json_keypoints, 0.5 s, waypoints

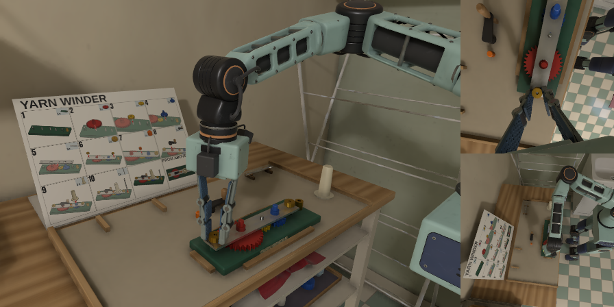R 399 256 76, 0 0 -100, -89 -46 0, 23. Base. Camera -2 589 416, 70 -63 -34, -66 -75 4
{"arm": {"points": [399.2, 256.5, 195.6, 418.6, 266.2, 75.7, 380.4, 246.3, 75.6]}, "base": [0.0, 0.0, 0.000]}

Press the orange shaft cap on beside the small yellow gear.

{"arm": {"points": [399.1, 256.5, 197.6, 423.9, 269.3, 77.7, 375.0, 243.3, 77.6]}, "base": [-0.1, 0.0, 0.000]}
